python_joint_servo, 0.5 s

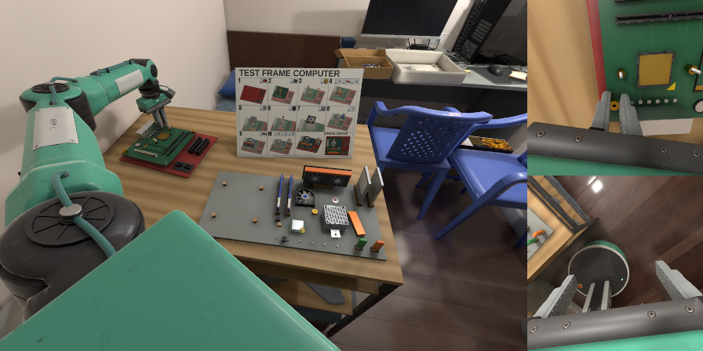R joints 113 56 -91 124 -70 97 -111, 442 -235 284, 0 0 -100, 0 -100 0, 110. L joints 73 79 -85 44 96 -80 -117, 452 866 44, 0 0 -100, -99 -14 1, 13. Torso joints 607. Base. Head 40 47. Camera 115 53 577, 52 44 -73, 64 -77 0
right.servo_j([1.965, 0.983, -1.590, 2.168, -1.214, 1.700, -1.936])
right.gripper.move(0.110)
left.servo_j([1.270, 1.376, -1.476, 0.775, 1.674, -1.392, -2.044])
left.gripper.move(0.013)
torso.move(0.607)
base.move(0.000, 0.000, 0.000)
head.move(0.697, 0.822)

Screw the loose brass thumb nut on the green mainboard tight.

right.servo_j([1.966, 0.983, -1.590, 2.168, -1.213, 1.701, -1.936])
left.servo_j([1.271, 1.360, -1.469, 0.746, 1.671, -1.395, -1.363])
left.gripper.move(0.028)
